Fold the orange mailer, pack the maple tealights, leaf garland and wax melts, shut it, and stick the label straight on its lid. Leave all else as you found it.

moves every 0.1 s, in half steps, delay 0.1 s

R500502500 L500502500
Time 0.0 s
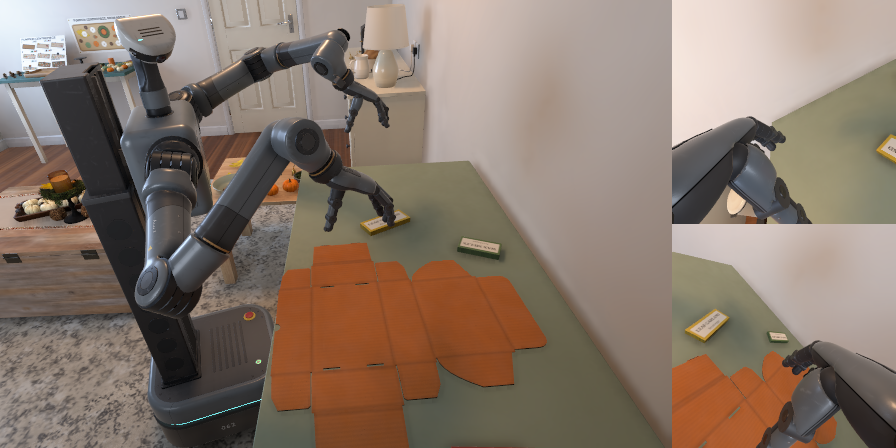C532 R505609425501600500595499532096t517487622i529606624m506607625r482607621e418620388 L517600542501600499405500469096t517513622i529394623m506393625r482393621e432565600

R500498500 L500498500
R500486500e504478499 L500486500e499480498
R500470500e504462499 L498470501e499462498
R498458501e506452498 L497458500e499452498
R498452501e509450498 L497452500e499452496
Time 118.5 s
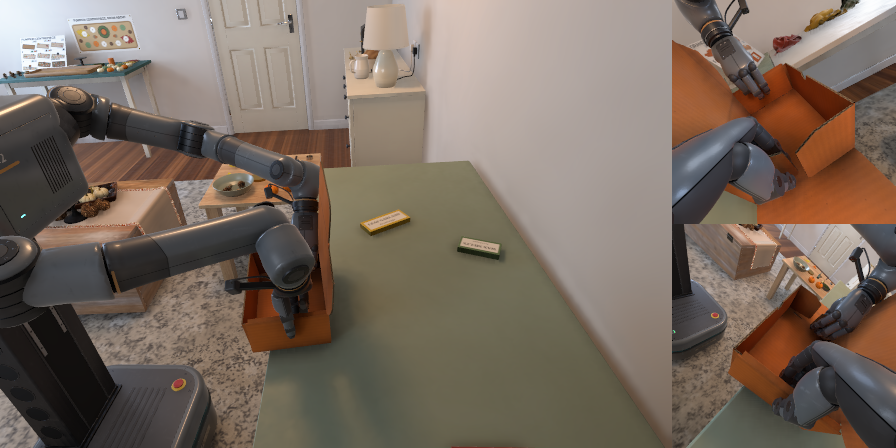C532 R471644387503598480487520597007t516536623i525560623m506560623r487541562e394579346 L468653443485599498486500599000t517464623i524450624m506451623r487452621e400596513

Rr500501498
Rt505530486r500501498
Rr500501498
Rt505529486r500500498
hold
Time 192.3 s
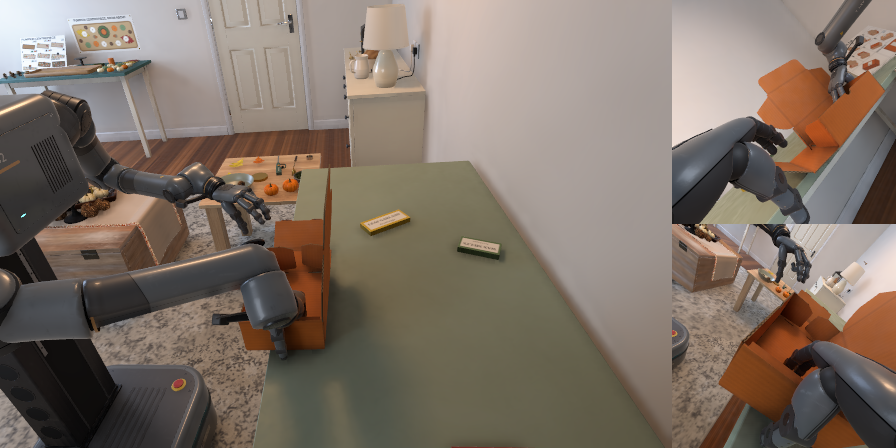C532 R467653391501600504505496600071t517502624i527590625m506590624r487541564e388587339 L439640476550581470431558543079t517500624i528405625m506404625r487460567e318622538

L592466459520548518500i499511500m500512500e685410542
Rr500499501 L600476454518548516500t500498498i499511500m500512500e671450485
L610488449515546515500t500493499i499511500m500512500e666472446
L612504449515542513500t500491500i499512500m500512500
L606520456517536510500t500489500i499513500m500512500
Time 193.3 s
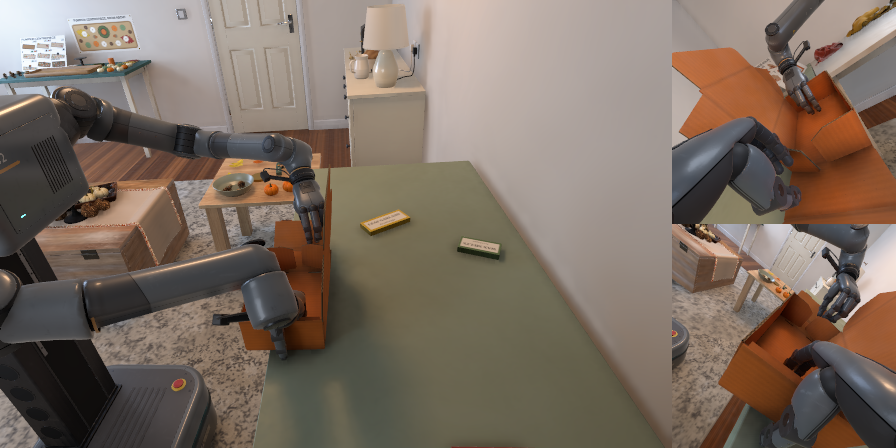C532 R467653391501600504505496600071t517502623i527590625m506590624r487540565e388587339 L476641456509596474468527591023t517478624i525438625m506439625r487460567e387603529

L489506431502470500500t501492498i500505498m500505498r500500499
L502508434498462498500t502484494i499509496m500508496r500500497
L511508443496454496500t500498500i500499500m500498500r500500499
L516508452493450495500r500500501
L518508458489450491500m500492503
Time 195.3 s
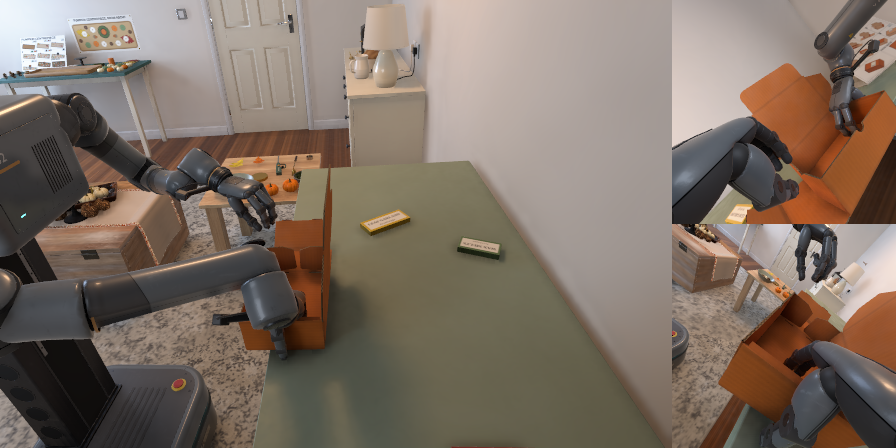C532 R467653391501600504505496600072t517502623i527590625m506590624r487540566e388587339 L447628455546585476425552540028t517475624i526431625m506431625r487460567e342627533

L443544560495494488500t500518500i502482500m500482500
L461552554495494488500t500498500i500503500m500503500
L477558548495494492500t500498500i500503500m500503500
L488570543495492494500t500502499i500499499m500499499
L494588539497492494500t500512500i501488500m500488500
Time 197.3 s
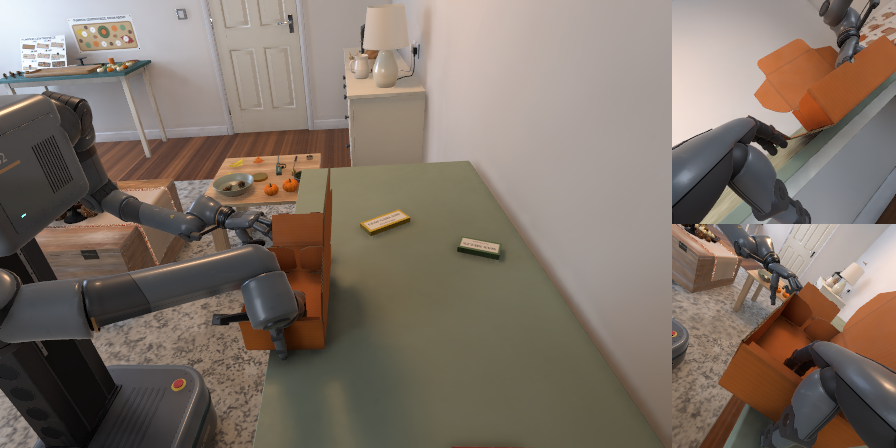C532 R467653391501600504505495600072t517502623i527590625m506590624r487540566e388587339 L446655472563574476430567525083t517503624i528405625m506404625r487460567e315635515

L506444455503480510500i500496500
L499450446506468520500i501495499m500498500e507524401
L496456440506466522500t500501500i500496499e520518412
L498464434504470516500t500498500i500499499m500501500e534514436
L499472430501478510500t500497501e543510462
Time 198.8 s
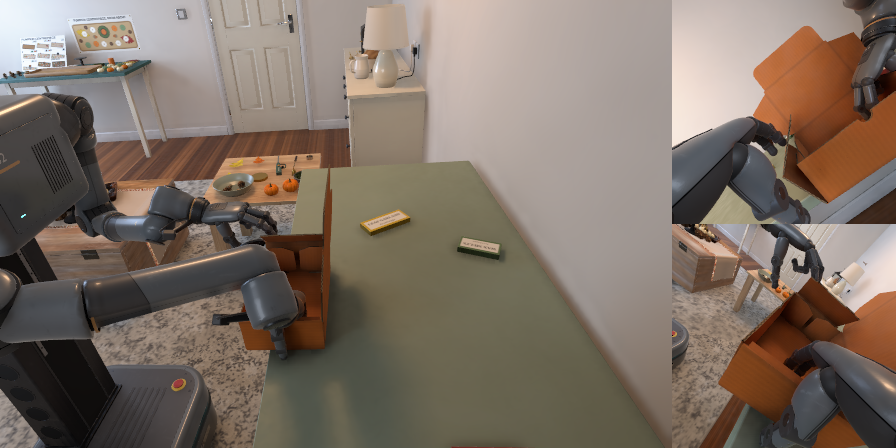C532 R467653391501600504505496600071t517502623i527590625m506590624r487540566e388587339 L445637448555584498416555503084t517503624i528400624m506404625r487460567e324641492

L509502473500488496500t500498500i499506501m500503500e523502490
L513498447499480492500t500494500i499510501m500505500e547504483
L517500446501484490500t500491500e554504493
L518506460501492492500t500490500i500504501m500506500e551502505
L521512468500496502500t500491500i500499501m500510500e553498503
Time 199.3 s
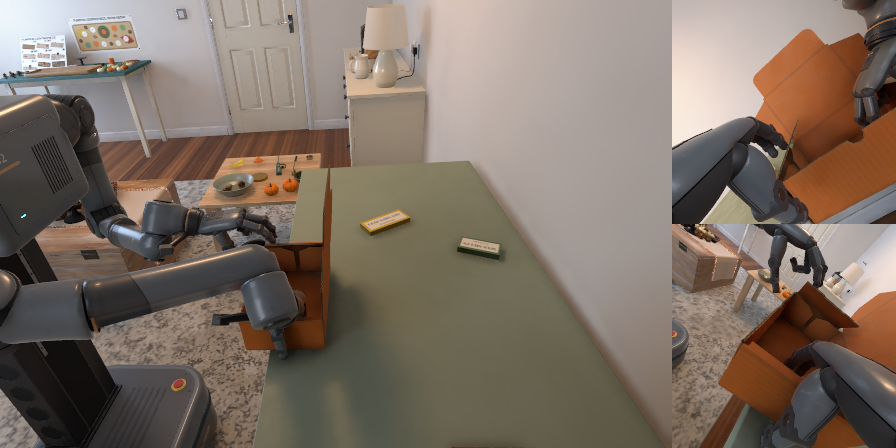C532 R467653391501600504505496600071t517502623i527590625m506590624r487540566e388587339 L447636439560580505420560494071t517496624i528409624m506409625r487460567e332641490

L525516469499500514500t500498500i500505500m500502499r500500499e558496494
L524520476499508528500t501500500m500499500r500500498e562494502
L519520488498520538500t500497500i499509500m500501500r500500497e568490522
L514516501501534534500m500503500e565486554
L511512507502546526500t500495500i500505500m500505500r500500498e553482569
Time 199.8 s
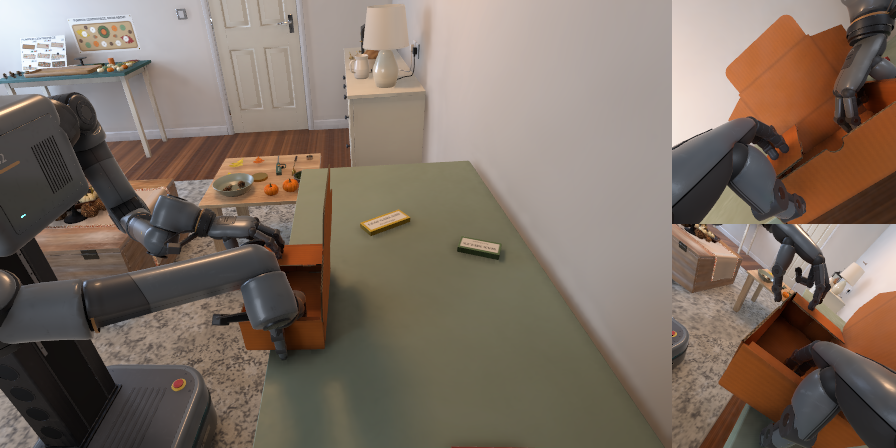C532 R467653391501600504505496600071t517502623i527590625m506590624r487540566e388587339 L451639434543590499410543501059t517490624i527416625m506414625r487460565e347640493

L508510515504552520500t500494500i500505500m500505500e537480571
L504508518503552514500t500493499i500505499m500506499r500499498e527478568
L503506512501532508500t500503499i500499500m500502500r500500503
Lt500505500r500500504
Lm500501501
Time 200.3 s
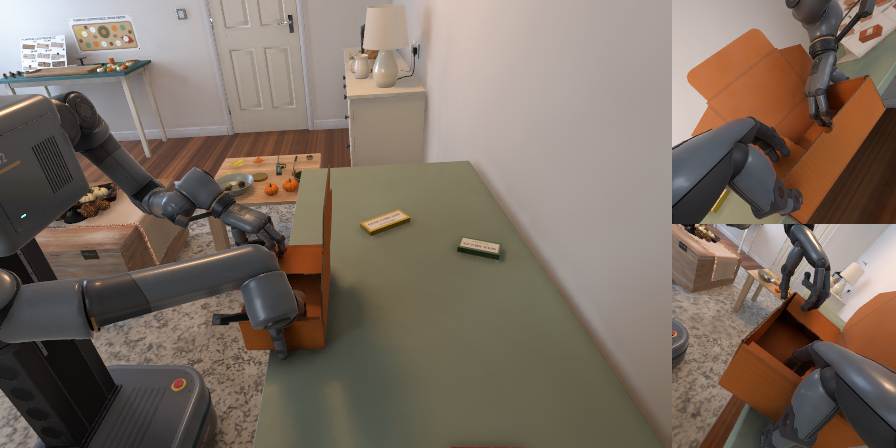C532 R467653391501600504505496600071t517502623i527590625m506590624r487540566e388587339 L451640437529595489412531537052t517487623i527419625m506417624r487460565e356635510

hold
L504508502500504502500t500503500i500497500m500499501
L505510510502522504500t500504500i500495500m500496501
L506510518505538508500t500502500i500497500m500497500
L506510522505546510500t500506500i501494500m500492500
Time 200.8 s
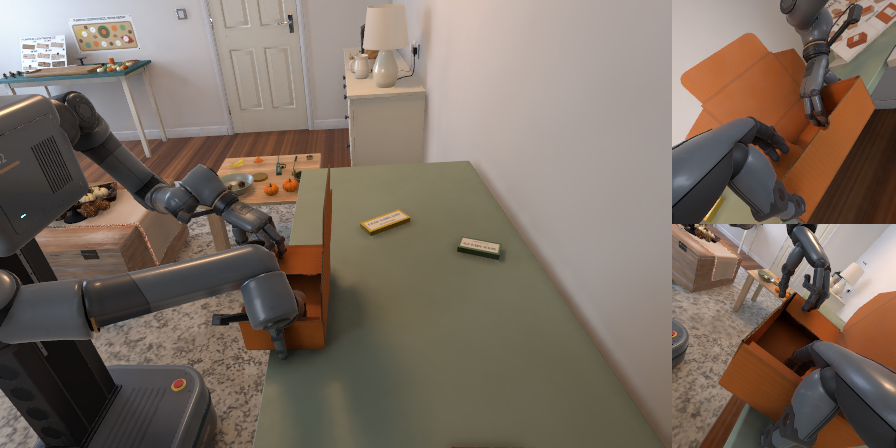C532 R467653391501600504505496600072t517502623i527590625m506590624r487540566e388587339 L451640438526596487416529547060t517491624i527415625m506415625r487459567e357634513

L508510523505546510500t500503500i500498500m500496500
L510510523505546508500t500508500i501493500m500491500
L514512525505546508500t500503500i500497500m500495500
L520512522507546505500t500508500i501492500m500491500
L530512517506546503500t500498500i500502500m500501500
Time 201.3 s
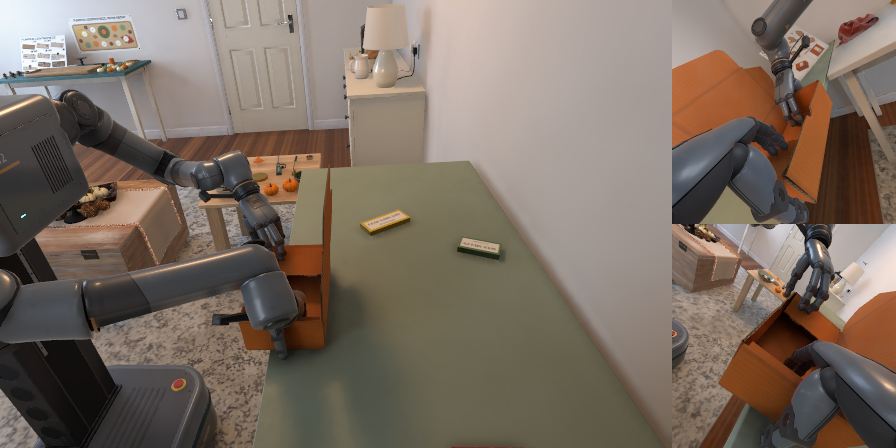C532 R467653391501600504505496600072t517502623i527590625m506590624r487540566e388587339 L452641444512598483447521582078t517499624i528407625m506402624r487459567e369619530

L541514508504542504500i500504500m500505500e560460492
L552516497505540506500t500497500i500504500m500505501e567466469
L557518486513538505500t500497500i500497500m500499501
L556520480518538504500t500497500
L549522487522542504500m500498500
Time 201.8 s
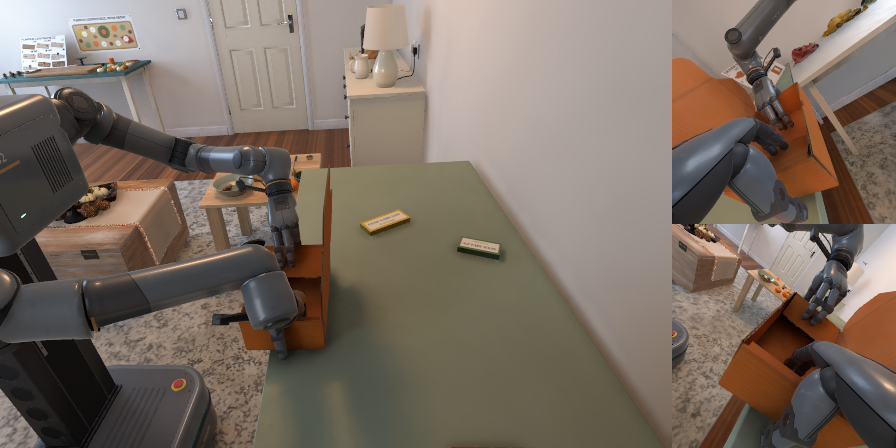C532 R467653391501600504505496600072t517502623i527590625m506590624r487540566e388587339 L464643443503599488483512598075t517495624i528406625m506402625r487459567e388609521

L538522496522542504500t500497500
L522516502514526503500t500497500
Lm500499500
L506508501t500497500i500501500
L506508501i500501500
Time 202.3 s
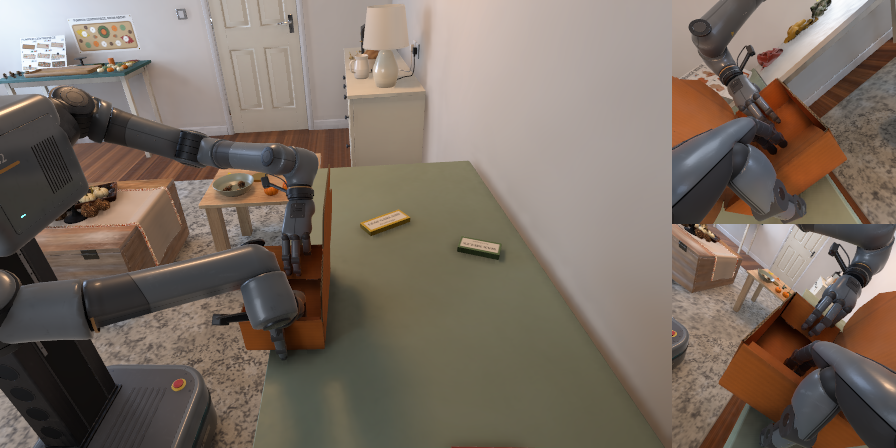C532 R467653391501600504505496600072t517502623i527590625m506590624r487540566e388587339 L468645442500600498504502600073t517492624i528404625m506401625r487459567e397602512

hold
Lt500498500
Lt500498500
hold
Lt500498500
hold
Lt500498500
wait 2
Lt500499500
hold
Lt500499500
hold
Lt500497499i500505501m500503500r500500499
Lr500500498
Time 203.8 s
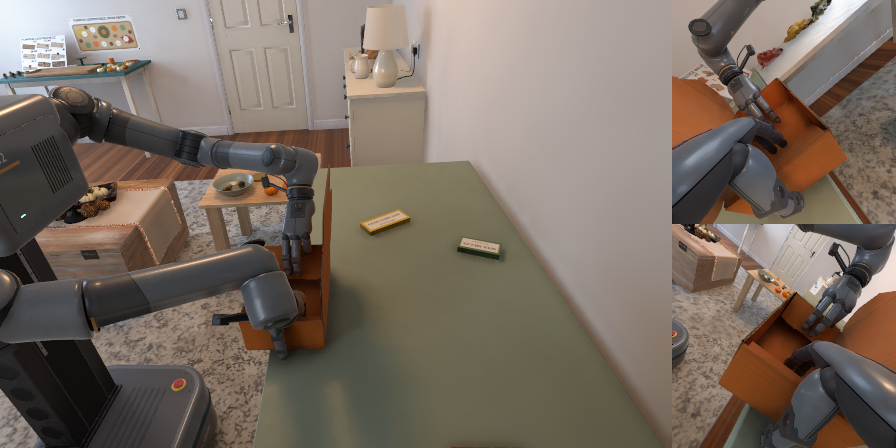C532 R467653391501600504505496600072t517502623i527590625m506590624r487540566e388587339 L468645442500600498504502600068t517486624i528404624m506401625r487459567e397602512

Lt500497500i500506501m500503500
Lt500497500i500506501m500503500r500500498
hold
Lt500498500i500506500m500502500
Lt500498500m500502500
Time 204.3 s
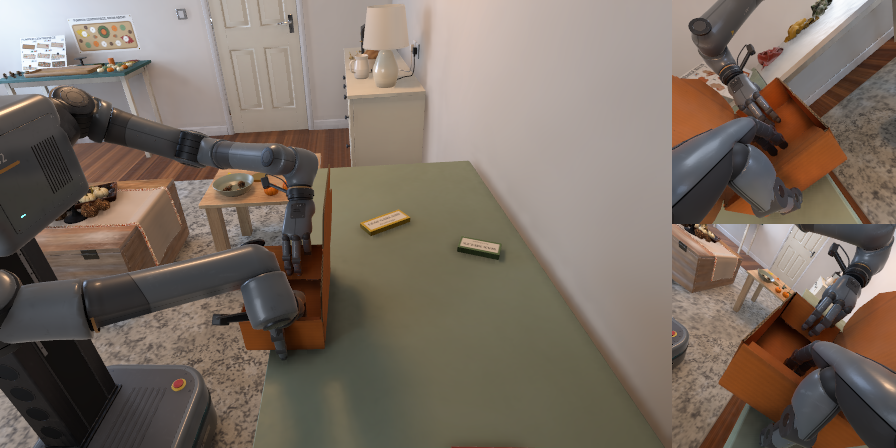C532 R467653391501600504505496600072t517502623i527590625m506590624r487540566e388587339 L468645442500600498503502600059t517482623i528407625m506405625r487459564e397602512

Li500505500m500502500
Lt500498500i500505501m500502500
Lt500498499i500506500m500502499
hold
L502508502506500499500t500498500m500502500
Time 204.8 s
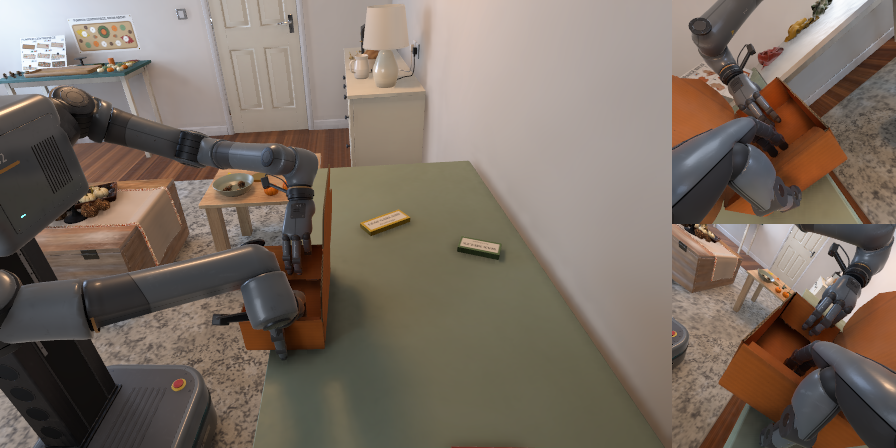C532 R467653391501600504505496600072t517502623i527590625m506590624r487540566e388587339 L468645442500600498503502600053t518479623i528410625m506408624r487459564e397602512

L500508504512500499500t500498500i500506500m500502500
L499508506516500500500
L499510506516500500500t500498500m500502500
L500510504512500501500t500498500i500506500m500502500
Lm500502500
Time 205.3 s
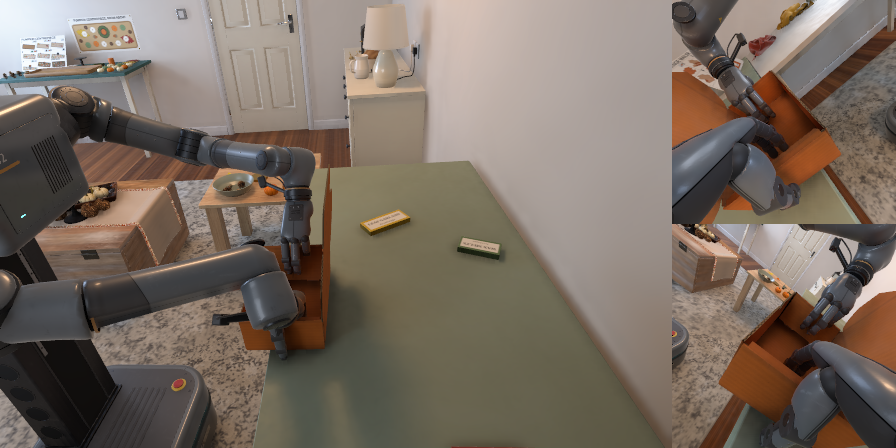C532 R467653391501600504505496600072t517502623i527590625m506590624r487540566e388587339 L468645444501600509503491600049t518476623i527412624m506410624r487459563e397601512

Lt500498500m500502500
Li500505500m500502500
Lt500498499i500506500m500502500
Lm500502500
Lt499498500m500502500
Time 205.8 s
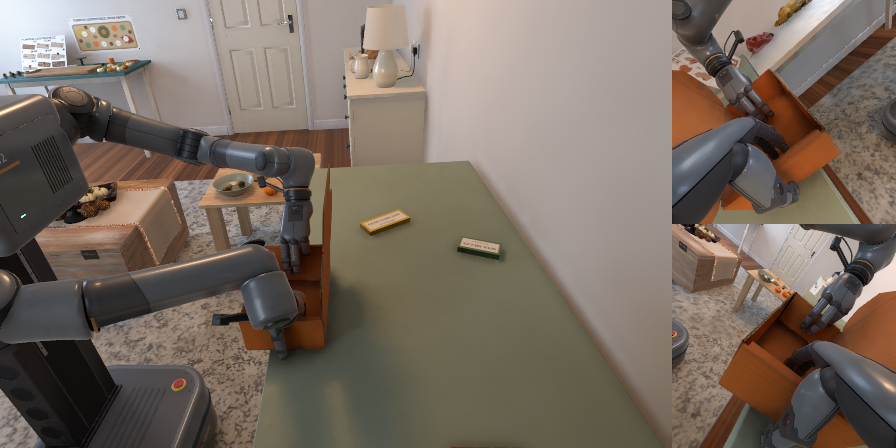C532 R467653391501600504505496600072t517502623i527590625m506590624r487540566e388587339 L467645444501599511503489599044t518474622i527414624m506413624r487459563e398601512

hold
Li500505500
Lt500499500i500506500m500502500
Lt500499500
Lt500499500m500502500
Lt500498500i500505500
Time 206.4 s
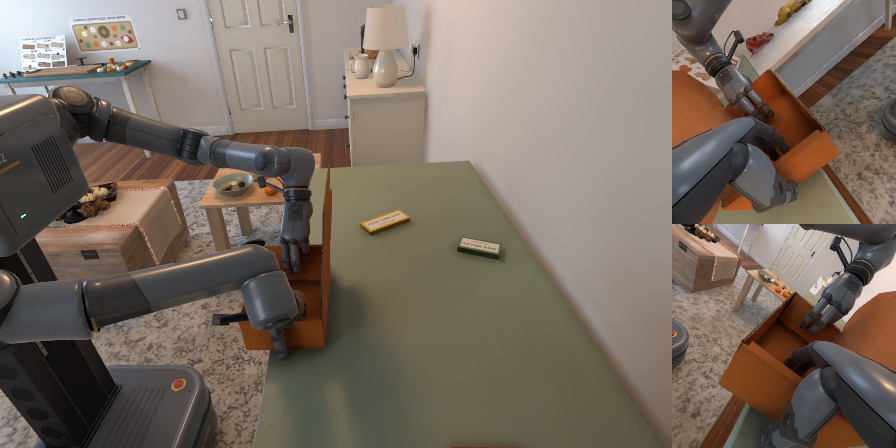C532 R467653391501600504505496600072t517502623i527590625m506590624r487540566e388587339 L467645444501599511503489599040t517472623i527416624m506415624r487459563e398601512

Li500505500
Li500506500m500502500
Lt500499500
Lm500502500
Lt500499500i500505500
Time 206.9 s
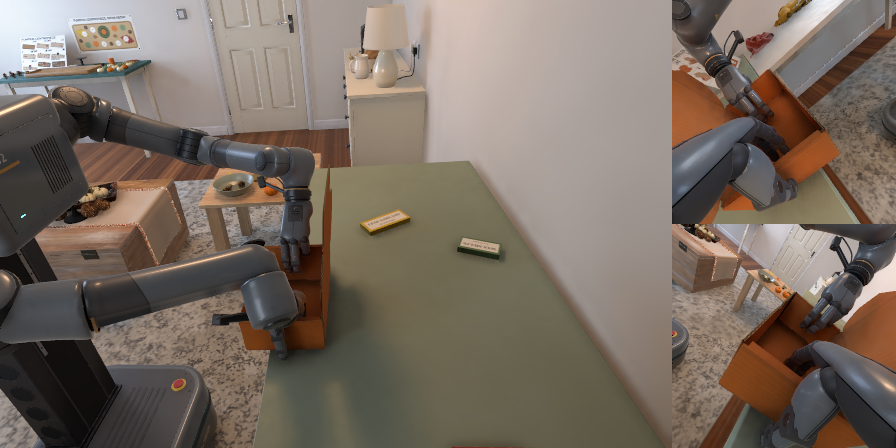C532 R467653391501600504505496600072t517502623i527590625m506590624r487540566e388587339 L467645444501599511503489599036t517470623i527418625m506416624r487459563e398601512

Li500505500
Lt500499500m500501500
Li500505500
Lm500501500
Lt500499500i500505500m500501500
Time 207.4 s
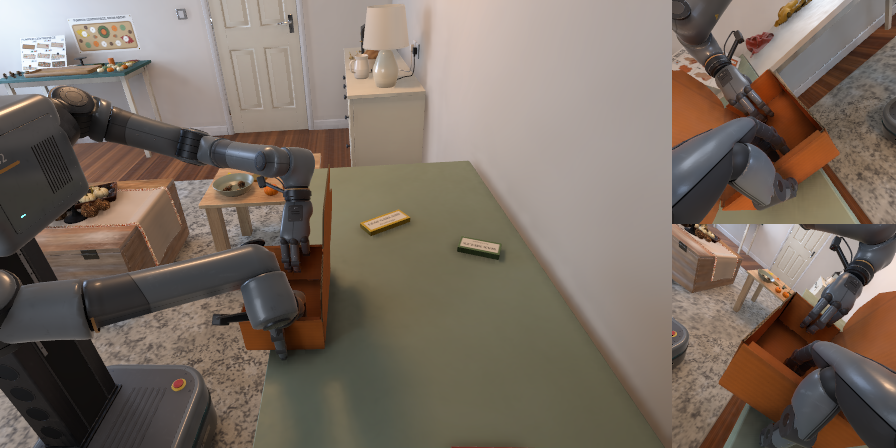C532 R467653391501600504505496600072t517502623i527590625m506590624r487540566e388587339 L467645444501599511503489599034t517469623i527419625m506417625r487459563e398601512

Lm500501500
Li500505500m500501500
Lt500499500m500501500
Li500505500m500501500
Li500505499
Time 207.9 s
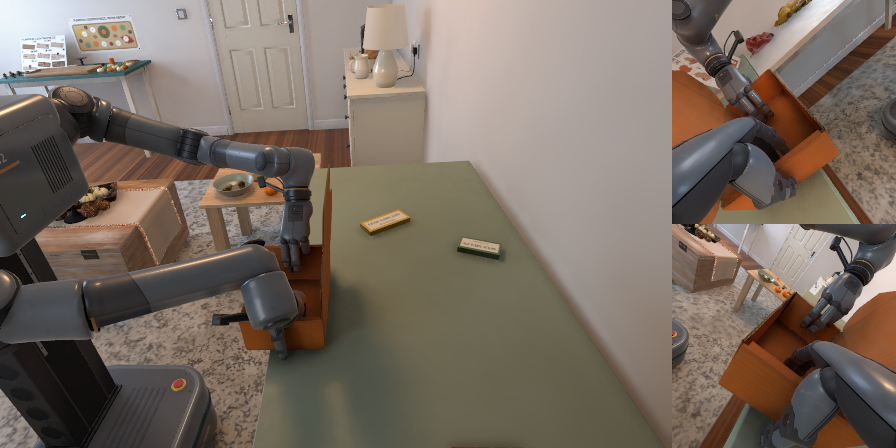C532 R467653391501600504505496600072t517502623i527590625m506590624r487540566e388587339 L467645444501599511503489599032t517468623i527420625m506418625r487459563e398601512

Lt500499499i500506499m500502499
hold
L502510502502500500500m500501500
L502512502504500502500t500499500
L502512500504500502500
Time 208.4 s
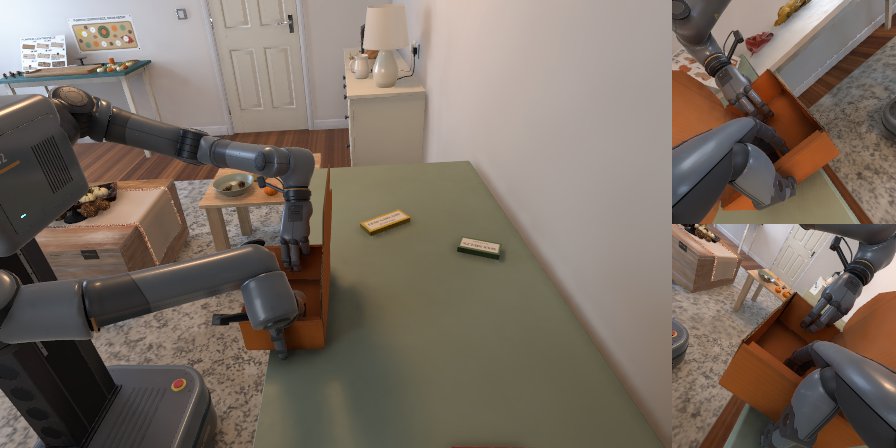C532 R467653391501600504505496600072t517502623i527590625m506590624r487540566e388587339 L467645444501599511503489599030t517467622i526421625m506420624r487459563e398601512

L502512500504500502500
hold
hold
L502512502
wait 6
L502510502
L502506502
L502504502
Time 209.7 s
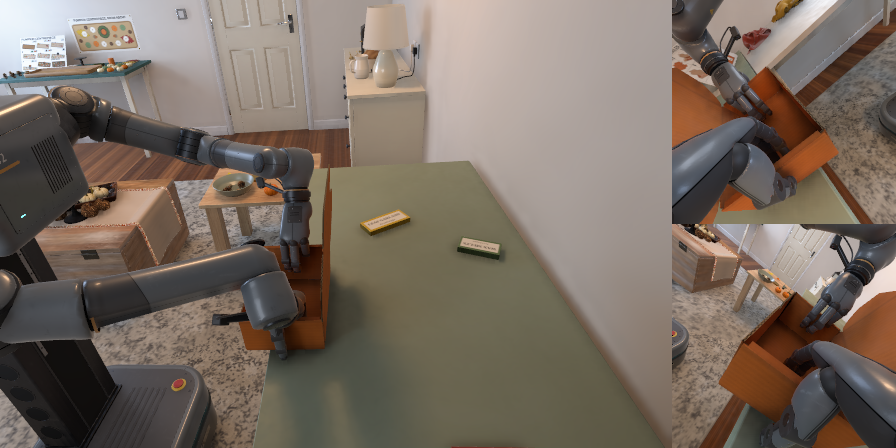C532 R467653391501600504505496600072t517502623i527590625m506590624r487540566e388587339 L467645444501599514503486599029t517467622i526422624m506420624r487459563e398600511

L502502502
Lm500501500
L504504500
hold
Lt500499500i500504500
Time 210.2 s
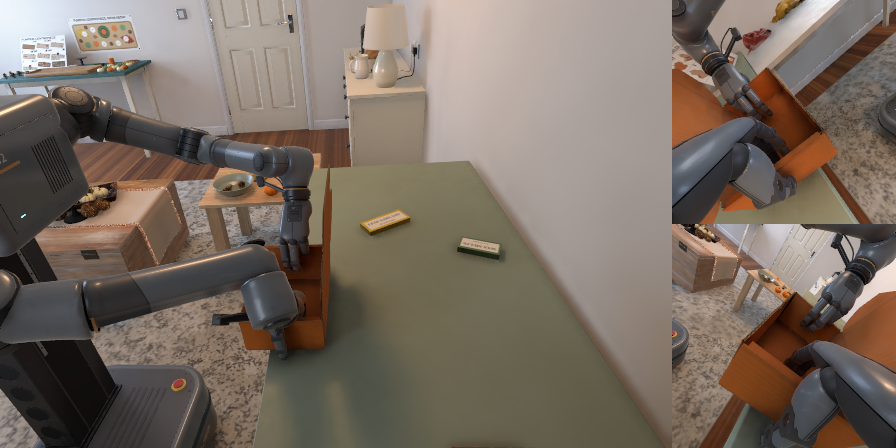C532 R467653391501600504505496600072t517502623i527590625m506590624r487540566e388587339 L467645444500599514503486599029t517467622i526422624m506421624r487459564e398600511

hold
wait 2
L504508500508500501500i500502500
L504510500514500501500t500500499i500500499
L504510498510500499500t500501500i500499500m500499500
L504508500504500500500t500503500i500498500m500498500
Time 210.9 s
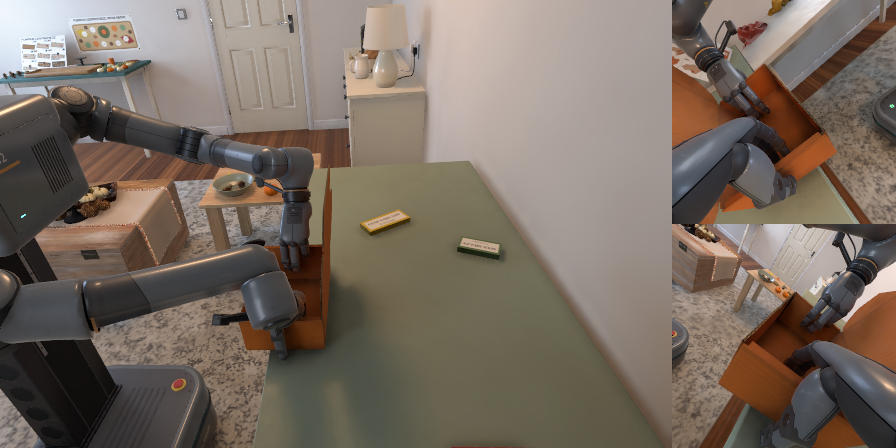C532 R467653391501600504505496600072t517502623i527590625m506590624r487540566e388587339 L467645444500598520503480598028t517466622i526422624m506421624r487459564e399599510

Li500498501
Li500499500m500498500
Lt499504501m500503500r500500503
Lt499502502m500505501
Lm500500501
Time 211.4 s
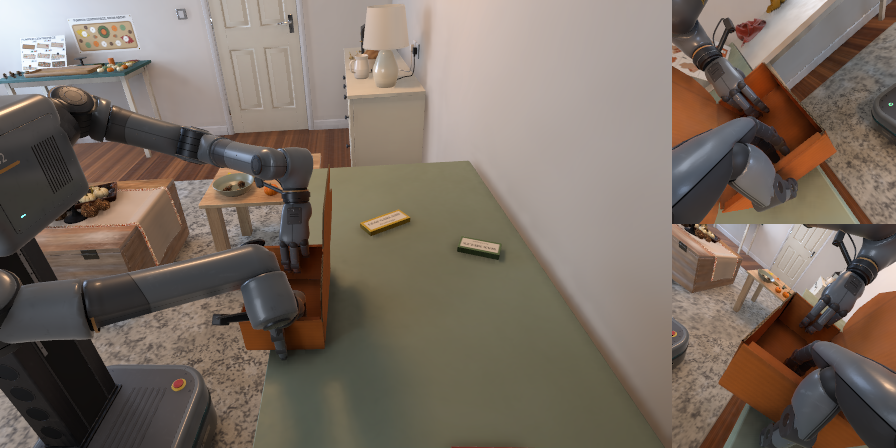C532 R467653391501600504505496600072t517502623i527590625m506590624r487540566e388587339 L467645444501598521503479598035t517470623i527419625m506420624r487460565e399599510

Lt500499500m500499500
Lt500496500r500500501
hold
hold
Lt500496500
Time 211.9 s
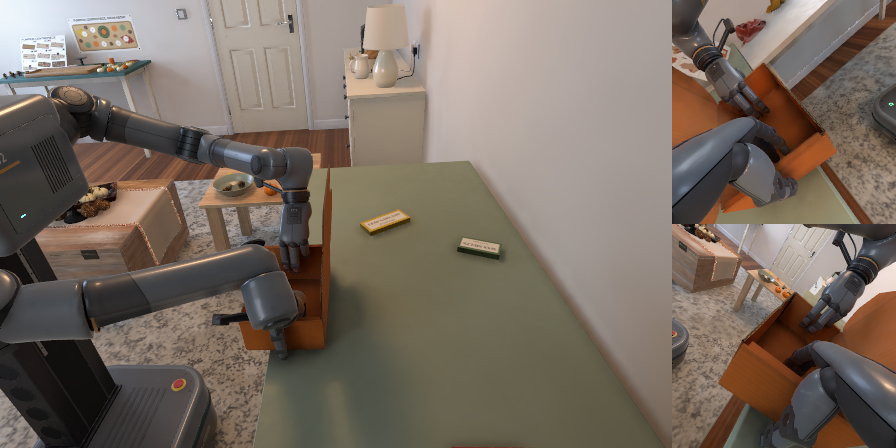C532 R467653391501600504505496600072t517502623i527590625m506590624r487540566e388587339 L467645444501598521503479598033t517468624i527419625m506419625r487460566e399599510

Lt500496500
hold
Lt500500499m500501500
Lt501494498i500504500m500504499
Lr500500499
hold
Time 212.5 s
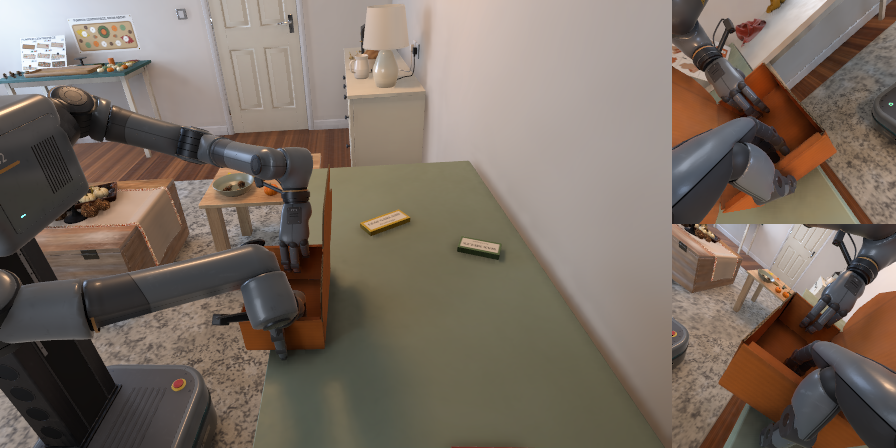C532 R467653391501600504505496600072t517502623i527590625m506590624r487540566e388587339 L467645444501598521503479598029t517465623i527420625m506420624r487460566e399599510

L504508500t501494498r500500498
Lt501493498i500503500m500503500
Lt501492498i500504500r500500498
Lt501492497m500504499
Lt501490497i500505499m500504499
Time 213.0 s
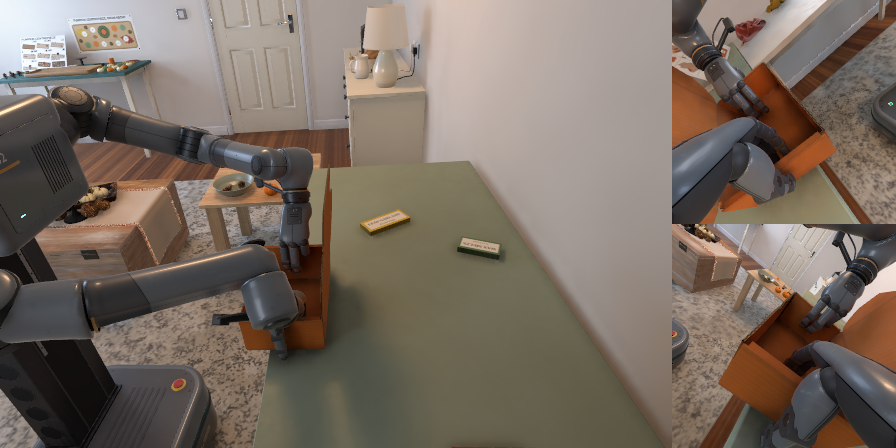C532 R467653391501600504505496600072t517502623i527590625m506590624r487540566e388587339 L467645444501598521503479598025t517463623i526422625m506422624r487459563e399599510

Lt501489496i500505499m500504499r500500499
Lt501489496i500505499
Lt502488496m500504500r500500499
Lt502487496i500505500
Lt502486495m500504499r500500499
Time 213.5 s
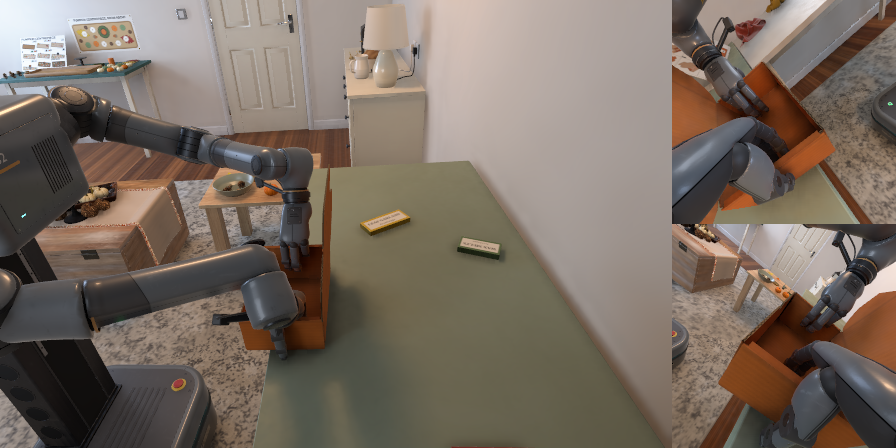C532 R467653391501600504505496600072t517502623i527590625m506590624r487540566e388587339 L467645445501598521503479598021t517462622i526425624m506425624r487459562e399599510

Lt502485495i500506500m500505499
L504506496498500500500t501489496i500504499m500504499
L504504498492500501500t500497499i500501500m500501500
L504502500486500501500t500501500i500499500m500499500r500500501
Lt500502500i500498500m500498500
hold
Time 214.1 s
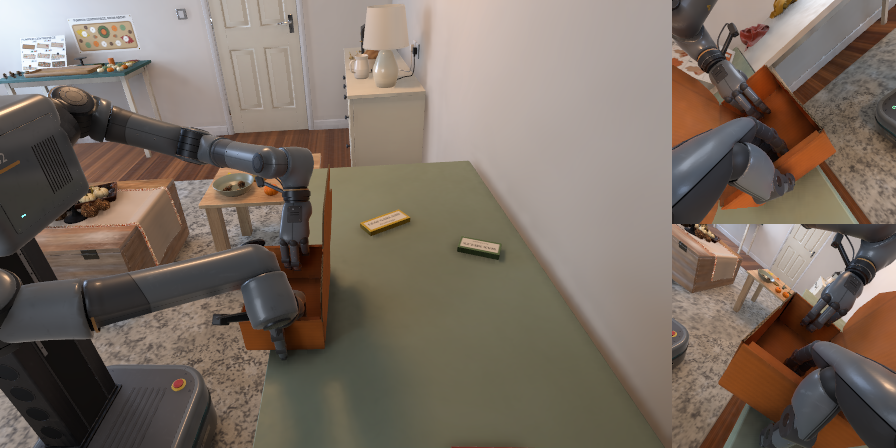C532 R467653391501600504505496600072t517502623i527590625m506590624r487540566e388587339 L467645444500599515503485599022t516463623i526425625m506425624r487459561e398600511

Lt500501500m500499500r500500503
Lt502490496i499507499m500506499r500500504
Lt503477491i499513498m500512497r500500501
Lt505470486i499517497m500516496r500500497
Lm500512497r500500497
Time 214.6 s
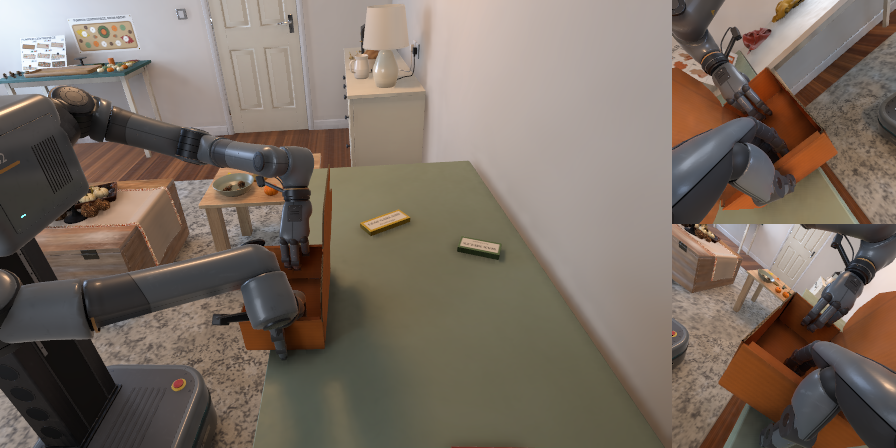C532 R467653391501600504505496600072t517502623i527590625m506590624r487540566e388587339 L467645444500599514503486599019t517463622i526427624m506427623r487459564e398600511

Lt504472487r500500497
Lr500500497
hold
Lm500512496r500499497
L504506498
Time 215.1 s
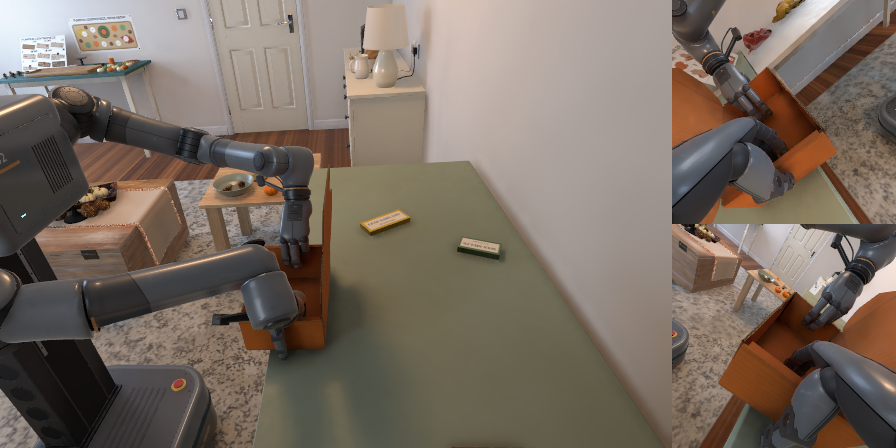C532 R467653391501600504505496600072t517502623i527590625m506590624r487540566e388587339 L467645445500599514503486599016t516461622i526429624m506428623r487459559e398600512

hold
Lr500499499
hold
hold
hold
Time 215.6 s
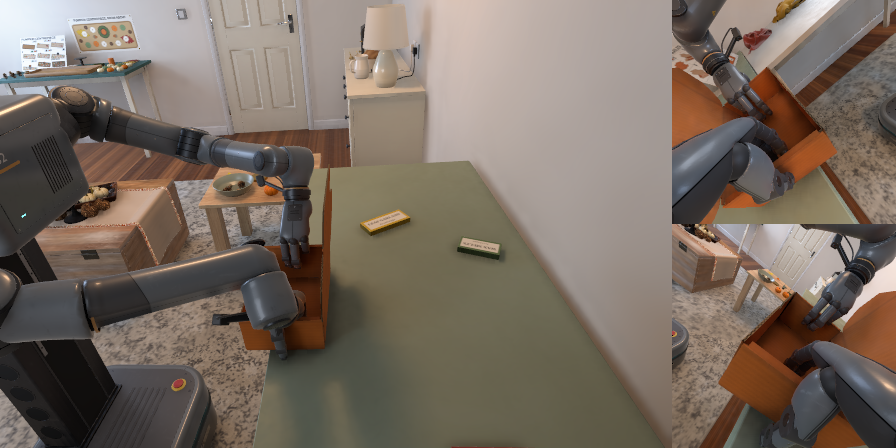C532 R467653391501600504505496600072t517502623i527590625m506590624r487540566e388587339 L467645445500599514503486599016t516461622i526429624m506428623r486457557e398600512

hold
L504504498496500500500
L504504500492500501500
L504502500490500501500
L504500498490502501500
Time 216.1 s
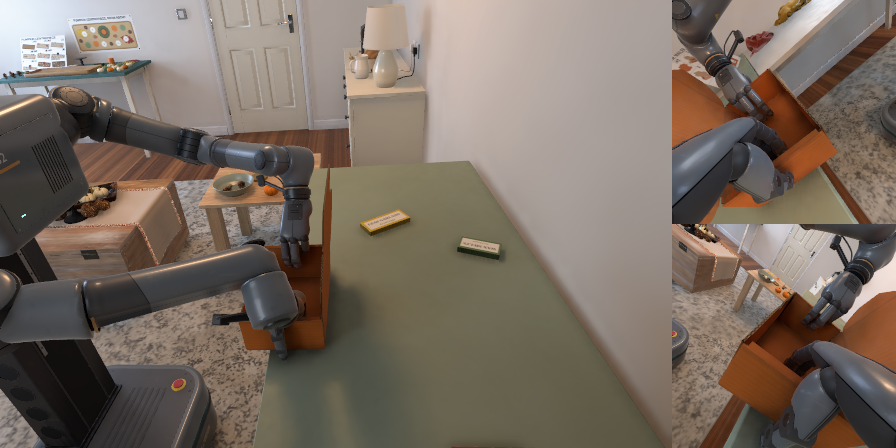C532 R467653391501600504505496600072t517502623i527590625m506590624r487540566e388587339 L467645445500600510502490600015t516460622i526429624m506429623r486457557e397601513

L504500498490502501500
L504500496490500499500
L504500496
L504500496496500500500
hold
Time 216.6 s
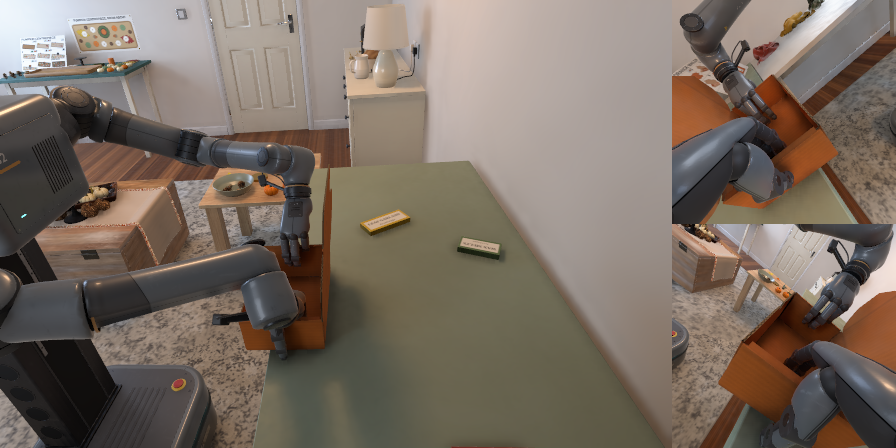C532 R467653391501600504505496600072t517502623i527590625m506590624r487540566e388587339 L467645445501600503503497600013t516459622i526430624m506430623r486457557e396603514

hold
hold
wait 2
L505504493510500501500t502487495i500506499m500505499
L505506491518500500500t500501500i500501500m500501500
Li500499500m500499500
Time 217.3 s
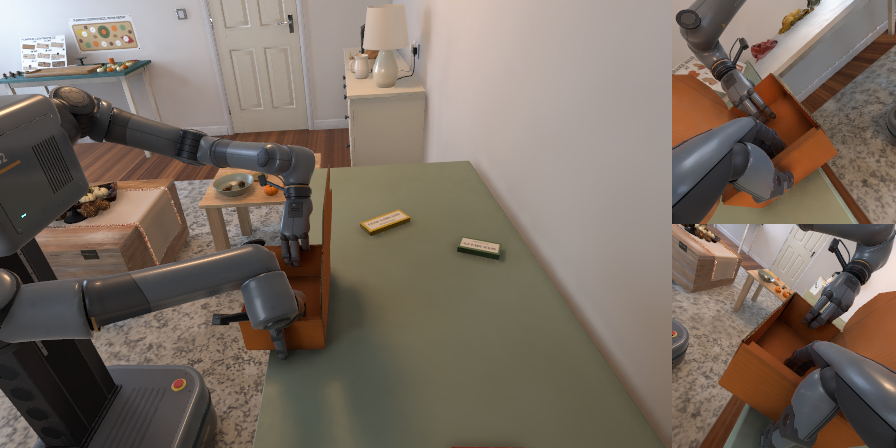C532 R467653391501600504505495600072t517502623i527590625m506590624r487540566e388587339 L467645445500600509503491600014t516461622i526430624m506430623r486457557e397601513

L504508496
L504508500t500498499
Lt502492498i500504500m500504500r500502509
Lt503480492i499511498m500510498r500502506
Lt505471486i499516496m500515495r500501502
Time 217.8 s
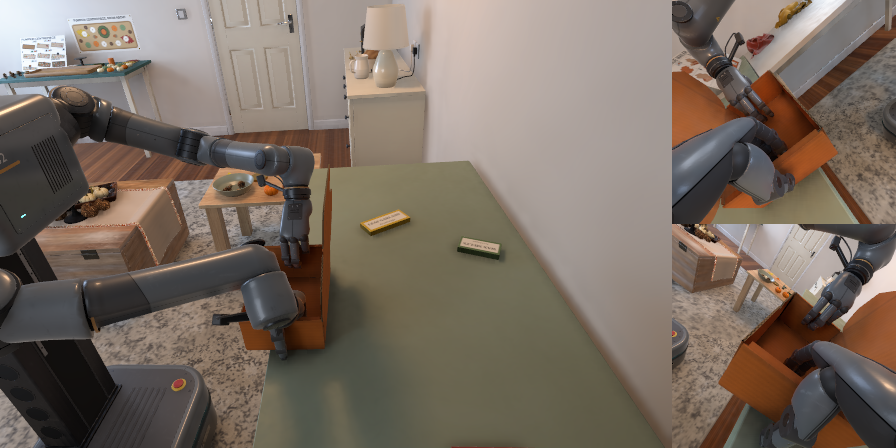C532 R467653391501600504505496600072t517502623i527590625m506590624r487540566e388587339 L467645445501600510503490599016t516462623i526429624m506430624r487459561e397601512

Lt504472486r500500497
hold
Lr500499497
hold
L504504500496500500500m500512496r500499498
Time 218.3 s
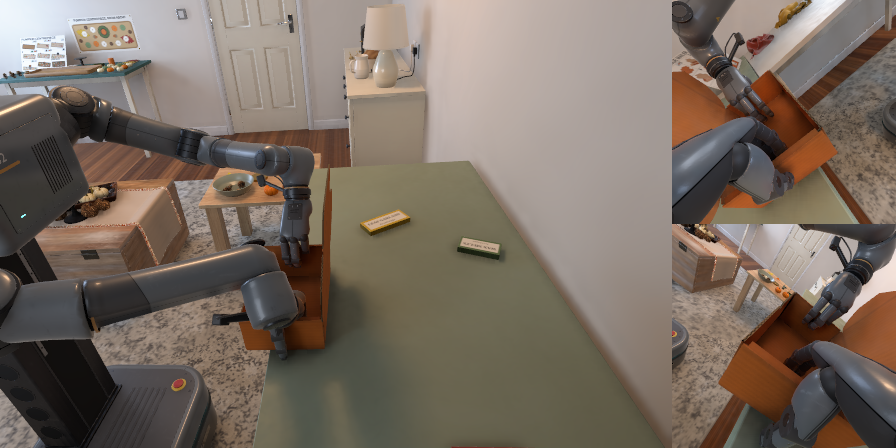C532 R467653391501600504505496600072t517502623i527590625m506590624r487540566e388587339 L467645445501600510503490599012t516461622i525432624m506432623r487458559e397601513

L504504500492500501500
L504502500490500501500
hold
L504502500
L504502500498498502500
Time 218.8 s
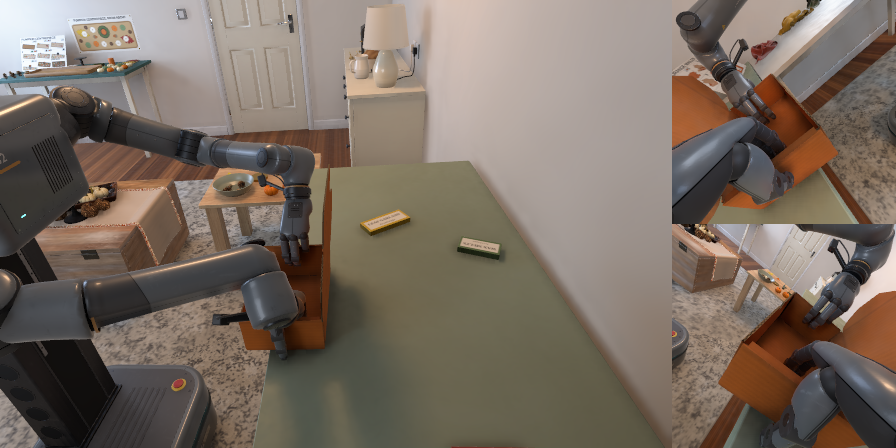C532 R467653391501600504505496600072t517502623i527590625m506590624r487540566e388587339 L467645445501600504503496600010t516460622i525433624m506433623r486457558e396602514

Lr500500499
hold
hold
L503506494514500501500t502486495i500506499m500505498
L505510489528500499500t500501500i500501500m500501500r500500501
L505510491520500500500i500499500m500499500r500500501
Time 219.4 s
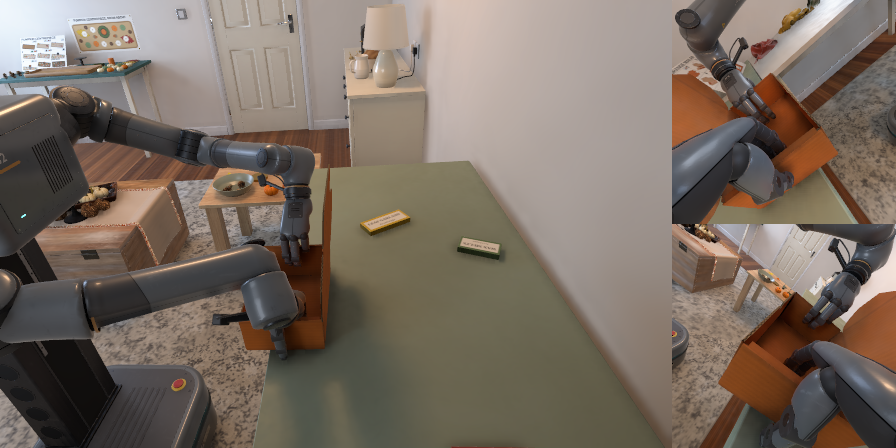C532 R467653391501600504505496600072t517502623i527590625m506590624r487540566e388587339 L467645445500600508503492600011t516460622i525433624m506433623r486457557e397601513

Lt500500499i500498500m500498500
Lt500498499
hold
Lt501504501i500502501m500502502r500503509
hold
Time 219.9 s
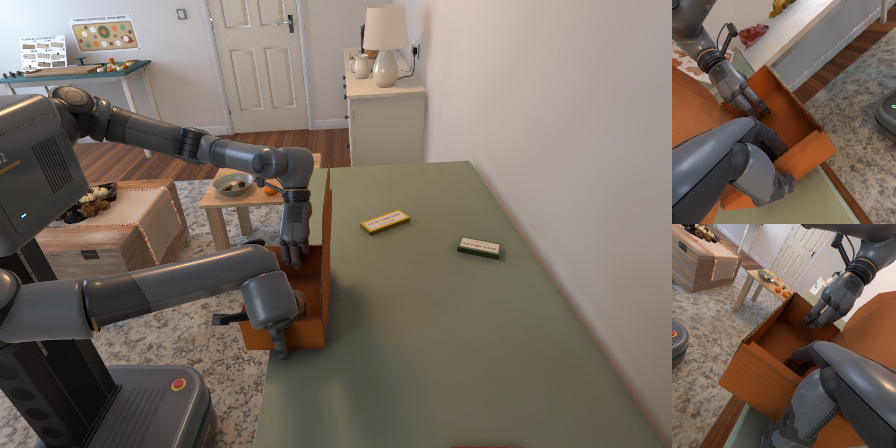C532 R467653391501600504505496600072t517502623i527590625m506590624r487540566e388587339 L467645444501599517503483598016t516464622i525432624m506432623r486457558e399600511

Lm500503501
Lt500502501i500504500m500505500
Li500505500m500506500
Lt500501500i500505500m500501500
Lt501489496i500505498m500505497r500499501
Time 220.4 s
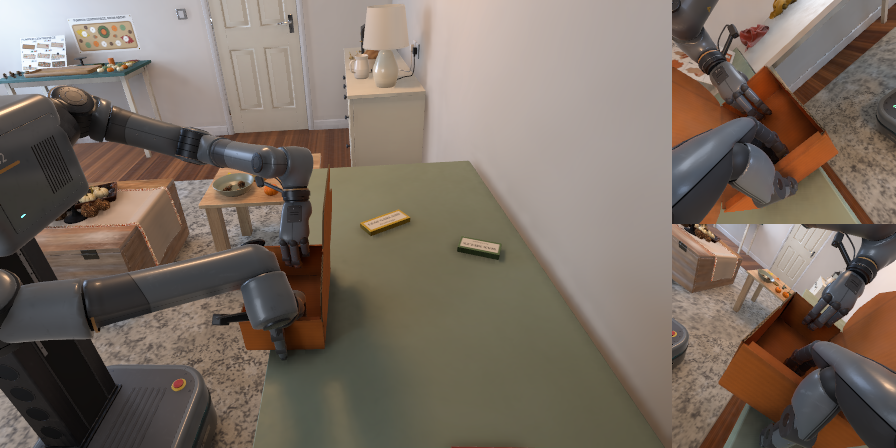C532 R467653391501600504505496600072t517502623i527590625m506590624r487540566e388587339 L467645444501599517503483599016t517469624i525436625m506436625r487460565e399600510

Lt502477491i499510496m500511494r500499498
Lt504469486i499515494m500515493r500500497
Lt504471487r500500497
Lr500500497
Lr500499497
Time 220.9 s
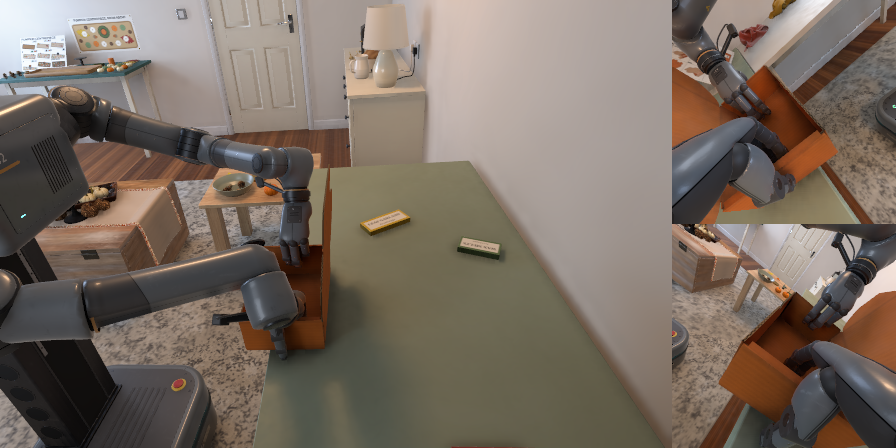C532 R467653391501600504505496600072t517502623i527590625m506590624r487540566e388587339 L467645444501599517503483598005t517462622i525441623m506441622r487459561e399600510

Lt504473488i499511496m500510496
Lr500499497
L504506500498498502500
L504506502492498501500m500511495r500499498
L504506504486500501500
